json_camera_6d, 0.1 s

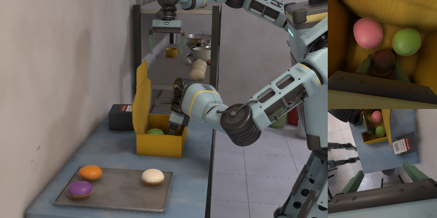R 9 -230 1624, -4 99 11, -99 -5 13, 110. L 22 116 1484, -26 91 32, 14 -30 94, 56. Base. Camera 589, 0 -95 -31
{"right": {"position": [0.009, -0.230, 1.624], "rotation": [-0.131, 0.102, -0.986, -0.991, -0.049, 0.126], "gripper": 0.110}, "left": {"position": [0.022, 0.116, 1.484], "rotation": [-0.954, -0.295, 0.048, 0.139, -0.297, 0.945], "gripper": 0.056}, "base": [0.000, 0.000, 0.000]}

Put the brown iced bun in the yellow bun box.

{"right": {"position": [0.009, -0.230, 1.624], "rotation": [-0.131, 0.101, -0.986, -0.991, -0.049, 0.126], "gripper": 0.110}, "left": {"position": [0.020, 0.122, 1.487], "rotation": [-0.955, -0.293, 0.048, 0.138, -0.295, 0.945], "gripper": 0.073}, "base": [0.000, 0.000, 0.000]}
